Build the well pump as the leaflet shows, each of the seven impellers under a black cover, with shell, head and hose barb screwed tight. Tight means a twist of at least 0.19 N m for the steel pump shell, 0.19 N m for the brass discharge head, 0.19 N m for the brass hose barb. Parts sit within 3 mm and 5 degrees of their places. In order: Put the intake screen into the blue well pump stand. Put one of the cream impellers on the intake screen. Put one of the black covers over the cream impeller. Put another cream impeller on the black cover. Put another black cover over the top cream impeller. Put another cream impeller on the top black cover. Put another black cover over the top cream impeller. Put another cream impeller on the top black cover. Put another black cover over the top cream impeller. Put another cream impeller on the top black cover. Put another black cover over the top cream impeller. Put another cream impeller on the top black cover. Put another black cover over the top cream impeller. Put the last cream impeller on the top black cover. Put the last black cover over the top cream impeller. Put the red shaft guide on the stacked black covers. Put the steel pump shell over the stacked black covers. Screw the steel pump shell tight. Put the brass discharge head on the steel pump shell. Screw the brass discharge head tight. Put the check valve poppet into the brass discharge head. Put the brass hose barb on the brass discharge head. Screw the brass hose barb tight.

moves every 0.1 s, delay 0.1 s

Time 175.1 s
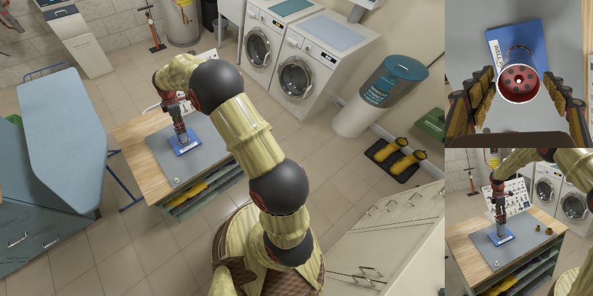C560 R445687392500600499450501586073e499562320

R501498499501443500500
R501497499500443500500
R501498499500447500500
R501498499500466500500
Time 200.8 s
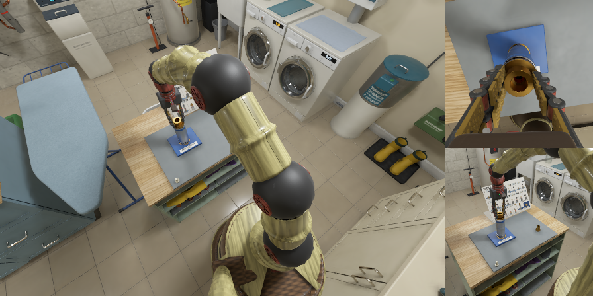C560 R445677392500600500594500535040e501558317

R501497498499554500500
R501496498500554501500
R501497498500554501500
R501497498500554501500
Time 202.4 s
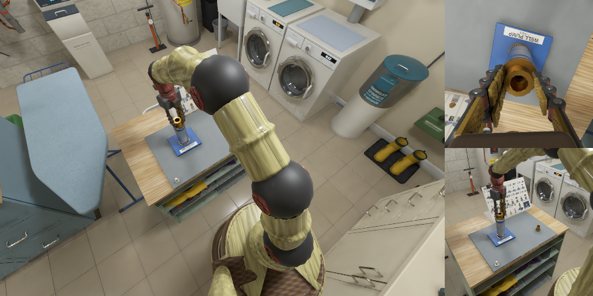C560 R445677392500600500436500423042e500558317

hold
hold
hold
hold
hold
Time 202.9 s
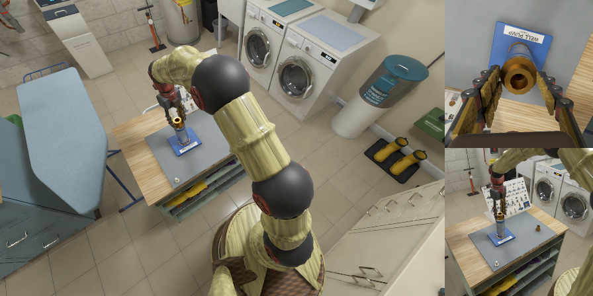C560 R445677392500600500436500423054e501558317

R501499499
hold
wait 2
R502498499500496500500
R502498499500493500500
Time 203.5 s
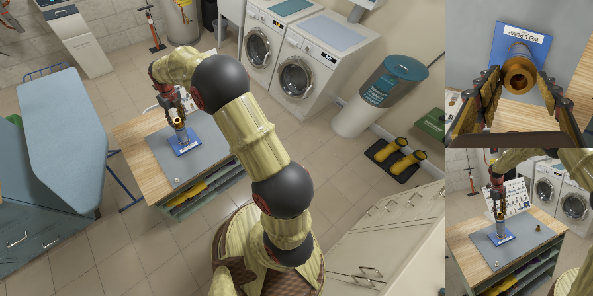C560 R445677392500600500436500423054e501558317

R502498499500491500500
R502498499500487500500
R502498499500472500500
R501498499500455500500
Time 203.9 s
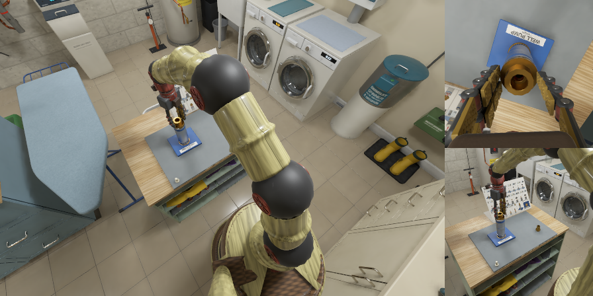C560 R445677392500600500448500415054e501558317

R501498499500447500500
R501498499500445500500
R502498499500444500500
R502498499500444500500
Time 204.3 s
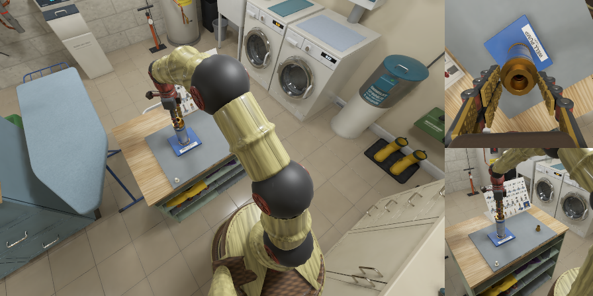C560 R445677392500600500515499401054e501558317

R501498499500445500500
R501498499500445500500
R501499499500445500500
R502499499500444500500
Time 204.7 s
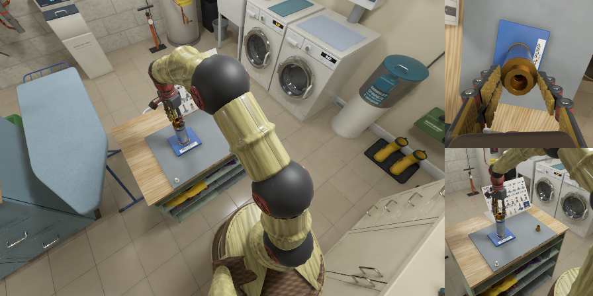C560 R445677392500600499582500442054e501558317

R502498499500444500500
R501497499500445500500
R501498499500445500500
R501498499500445500500
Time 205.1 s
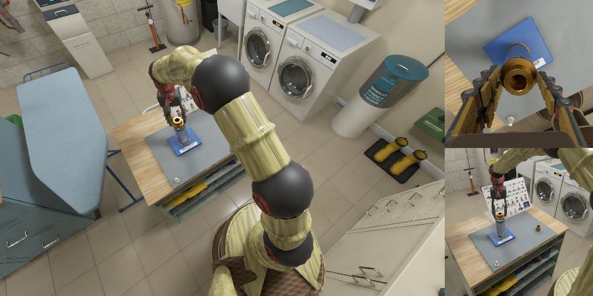C560 R446677392500600499598500519054e501558317

R501498499500444500500
R501498499500444500500
R502499499500445500500
R502498499500445500500
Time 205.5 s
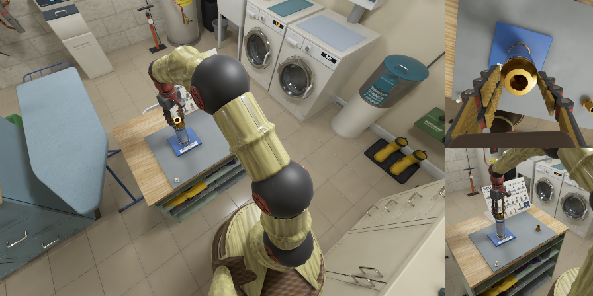C560 R445677392500600499554501584054e501558317

R501498499500445500500
R501498499500444500500
R501498499500444501500
R501498499500445501500
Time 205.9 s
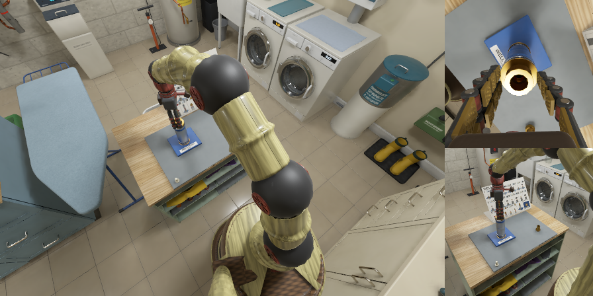C560 R445678392501600499478501597054e500559318

R502498499500445500500
R502498499501445500500
R501498499501444501500
R501498499500444500500
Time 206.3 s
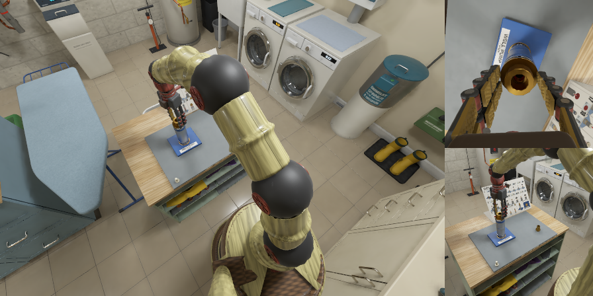C560 R446678392501600499420501560054e500558317

R501498499500445500500
R501498499500449500500
R502498499500467500500
R502498499500487500500
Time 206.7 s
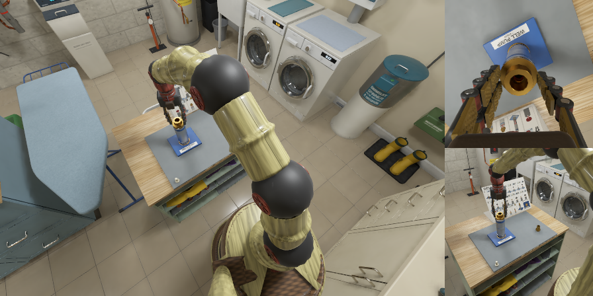C560 R445678392500600499403500476054e501558317

hold
R501498499500500501476
hold
hold
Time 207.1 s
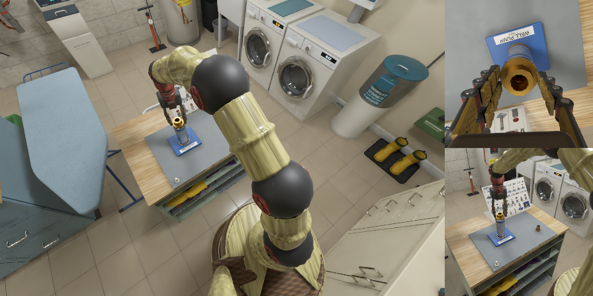C560 R446678392500600499406500465054e501558317

hold
hold
hold
hold
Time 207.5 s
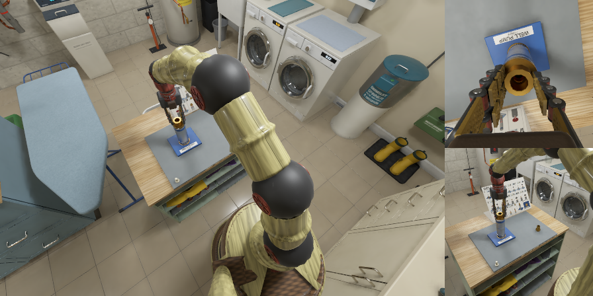C560 R445678392500600499406500465040e501558317

hold
hold
hold
hold
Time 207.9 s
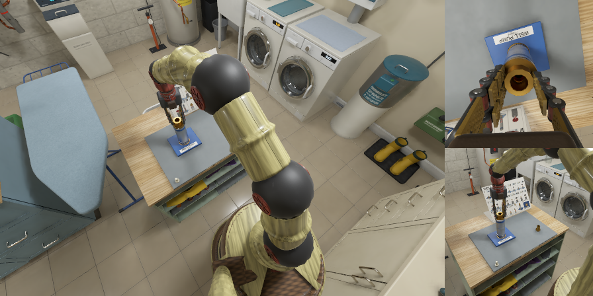C560 R445678392500600499406499465040e501558317

hold
R501498499500523500500
R501498499500546500500
R501498499500557500500
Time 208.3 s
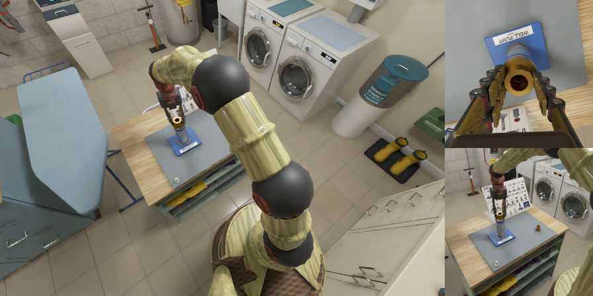C560 R445678392500600499405499467040e501558317

R501498499500557500500
R501498499500557500500
R502498499500557500500
R502498499500557500500
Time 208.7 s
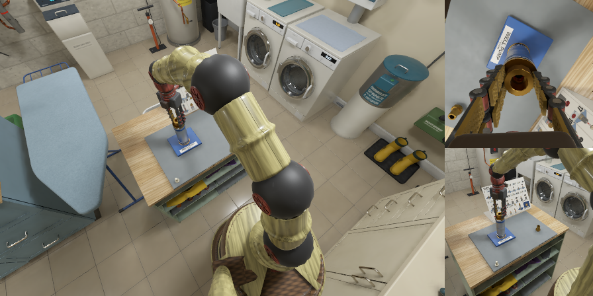C560 R445678392500600500416500555040e501558317

R502498499499557500500
R502498499499557500500
R502498499499557500500
R502498499499557500500
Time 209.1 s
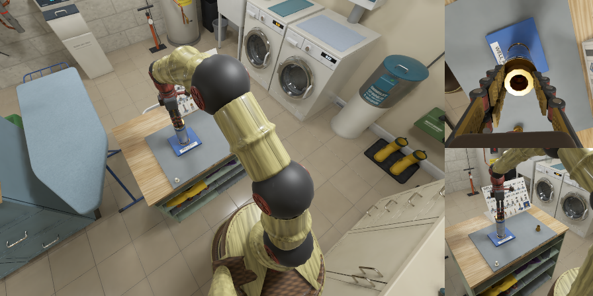C560 R446678392500600500483500599040e501558317

R502498499499557500500
R502498499499557500500
R502498499499557500500
R502498499499557500500
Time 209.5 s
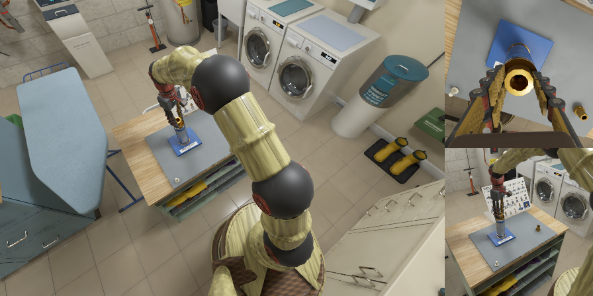C560 R446678392500600500561500579040e501558317

R502497499500557500500
R502497499500558500500
R502497499500558501500
R502497499500557501500
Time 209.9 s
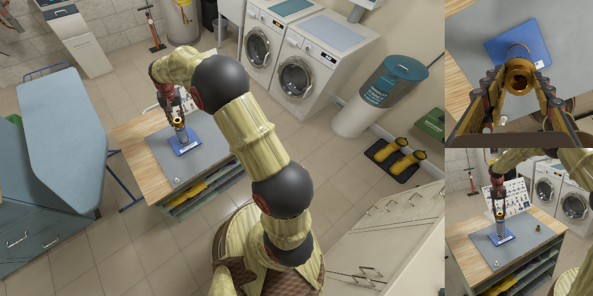C560 R446678392501600499598500519040e501558317

R502497499500557500500
R502497499500557500500
R502497499500557500500
R501497499500557500500
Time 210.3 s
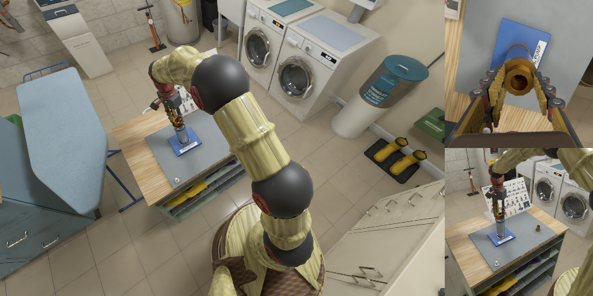C560 R446678392501600499574499433040e501558317

R501497499500557500500
R501497499500557500500
R501497499500557500500
R501497499500557500500
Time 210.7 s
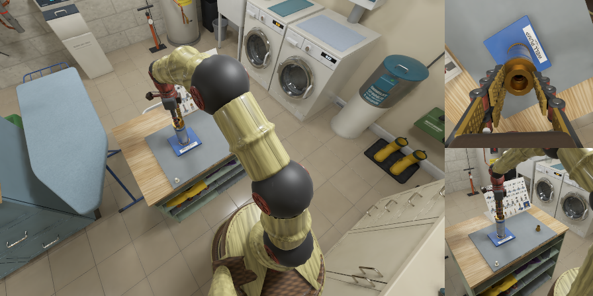C560 R446678392500600499501499400040e501558317

R501497499500553500514
R501497499500534500500
R501497499500514500500
hold
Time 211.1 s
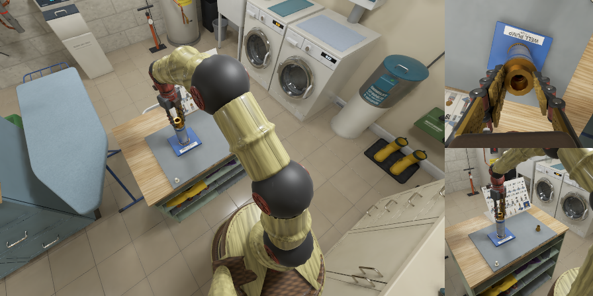C560 R446678392500600499437499423040e501558317

hold
hold
R502498499
hold
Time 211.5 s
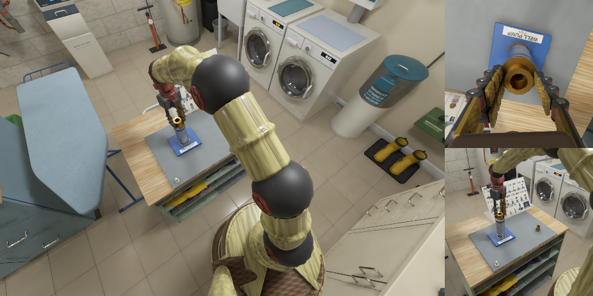C560 R445677392500600499435499424050e501558317

hold
hold
R501499499500492500500
R501500499500482500500
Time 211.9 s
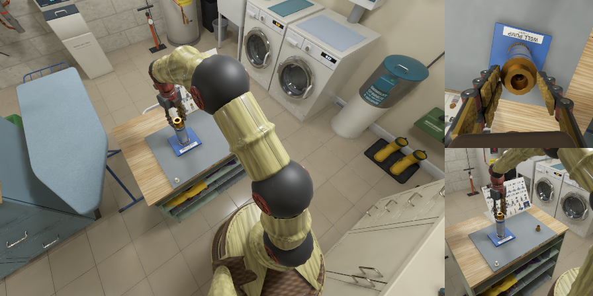C560 R446677392500600499435499424054e501558317

R501499499501467500500
R502498499501454500500
R502498499500447500500
R502498499500446500500
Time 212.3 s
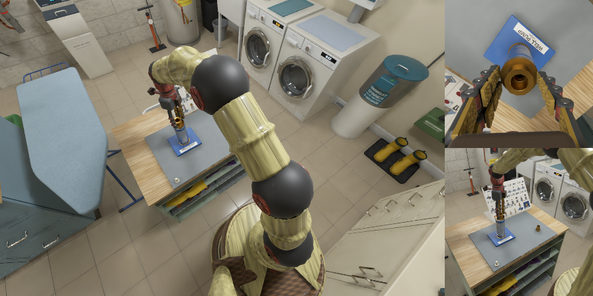C560 R446678392500600500473500404054e501558317

R501498499500446500500
R501498499500446500500
R501498499500446500500
R501498499500446500500
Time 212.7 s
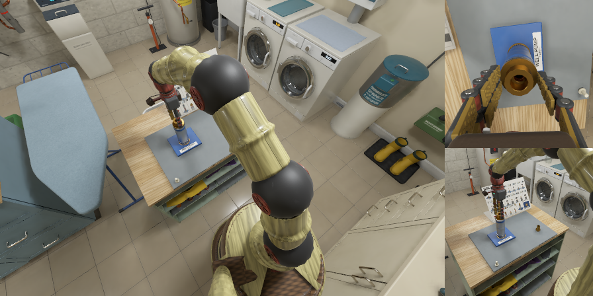C560 R445678392500600499557499418054e500558317

R502498499500446500500
R502498499500446500500
R501498499500446500500
R501498499500446500500
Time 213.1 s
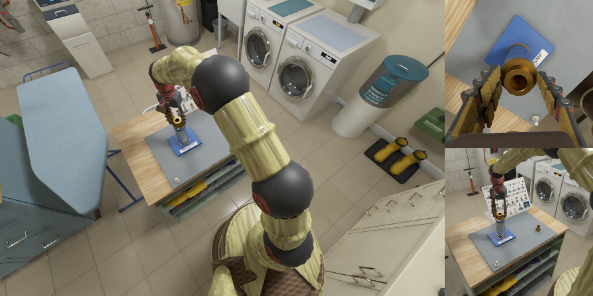C560 R446678392500600500598500482054e501558317

R501498499500446500500
R502498499500446500500
R502498499500446500500
R501498499500446500500
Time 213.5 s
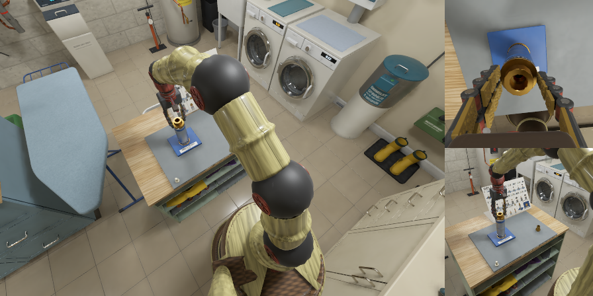C560 R446678392500600499582500557054e501558317

R501498499500446500500
R501498499500445500500
R501498499500445500500
R501498499500446500500
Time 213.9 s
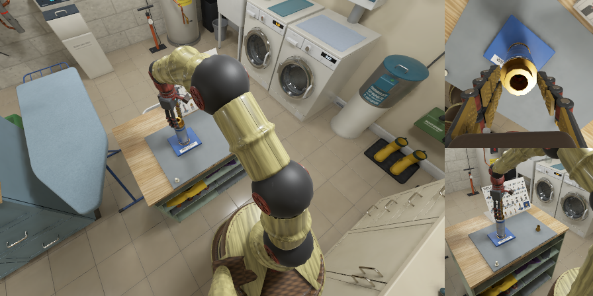C560 R446678392500600499517501598054e501558317

R501498499500446500500
R502498499500446500500
R502498499500446501500
R501498499500446501500
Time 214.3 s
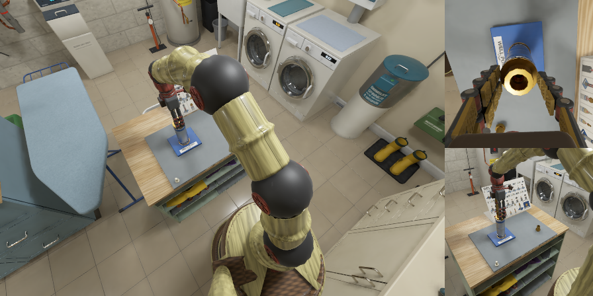C560 R446678392501600499443501582054e500559318

R501498499501446500500
R501498499501450500500
R501498499500468500500
R502498499500487500500
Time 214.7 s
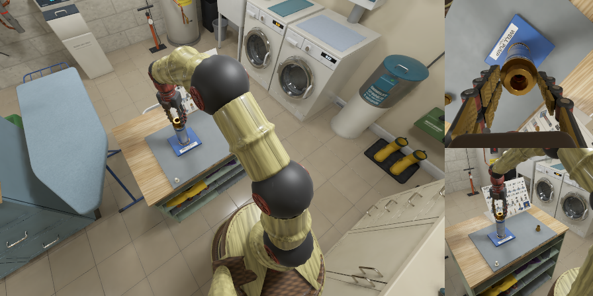C560 R445678392500600499403501523054e500558317

hold
R501498499500501501476
R501498499
R501499499500500500500
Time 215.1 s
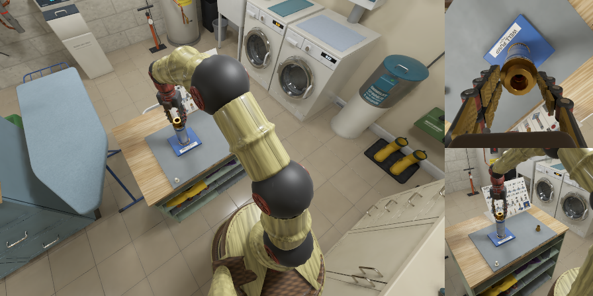C560 R445678392500600499402500519054e501558317

hold
R501498499
hold
hold
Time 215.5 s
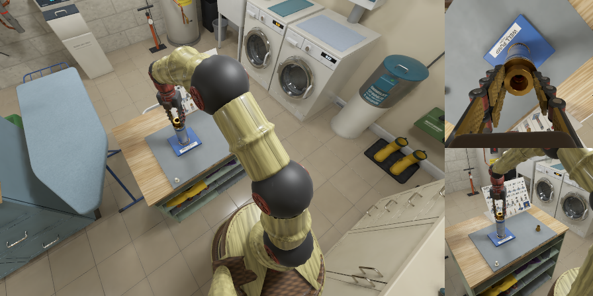C560 R445678392500600499402501518040e500559317

hold
hold
hold
hold
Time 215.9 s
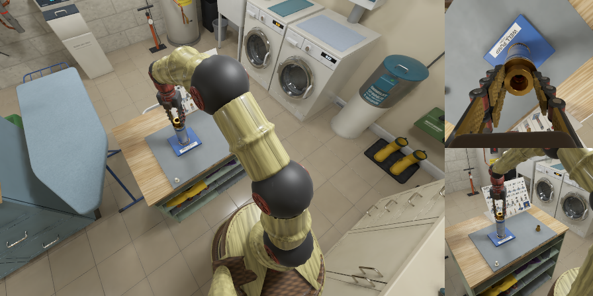C560 R445678392500600499402501518040e500559317

hold
hold
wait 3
R501497499500523500500
R501497499500545500500
